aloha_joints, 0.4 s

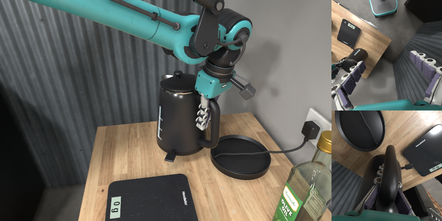R joints 24 71 115 10 93 -103, 707 -435 163, 2 19 -98, -98 19 1, 1. L joints -22 33 91 0 90 22, 611 -58 476, 0 0 -100, 0 100 0, 116. Torso joints 405. Camera 249 -678 531, 65 53 -54, 61 -79 -3
[-0.386, 0.576, 1.581, -0.001, 1.568, 0.387, 1.00, 0.426, 1.239, 2.009, 0.183, 1.623, -1.800, 0.01, 0.405]

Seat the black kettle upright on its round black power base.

[-0.385, 0.572, 1.583, -0.001, 1.568, 0.386, 1.00, 0.496, 1.208, 2.028, 0.205, 1.555, -1.398, 0.00, 0.406]
